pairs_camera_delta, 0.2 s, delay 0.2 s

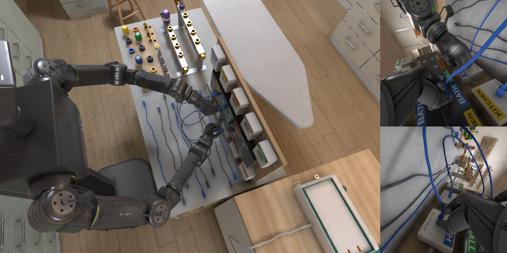R 144 19 1065, 83 -6 55, -31 -87 38, 0, tips 14 31 103, 13 50 105, 6 38 52, -9 36 47, -18 35 43. L 120 -83 995, 82 -8 56, -34 -86 38, 1, tips 10 -29 104, 14 -47 106, 6 -38 53, -8 -36 47, -18 -36 43. Base. Camera 1046, 0 -40 -92

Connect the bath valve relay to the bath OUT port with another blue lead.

R: position x=+11 y=-2 z=+0 rotation rx=+1.7 ry=+4.0 rz=-1.7 grip=-1 thumb thumb_x=+1 thumb_y=+24 thumb_z=-12 index index_x=+5 index_y=-26 index_z=-13 middle middle_x=+0 middle_y=+0 middle_z=+0 ring ring_x=+0 ring_y=+0 ring_z=+0 little little_x=+1 little_y=-1 little_z=+1 | L: position x=+11 y=-5 z=+1 rotation rx=+1.7 ry=+3.7 rz=-2.1 grip=-1 thumb thumb_x=+4 thumb_y=-28 thumb_z=-13 index index_x=+4 index_y=+27 index_z=-15 ring ring_x=+0 ring_y=+1 ring_z=+1 little little_x=+0 little_y=+0 little_z=+0 | base forward=+0 left=+0 turn_left=+0.0
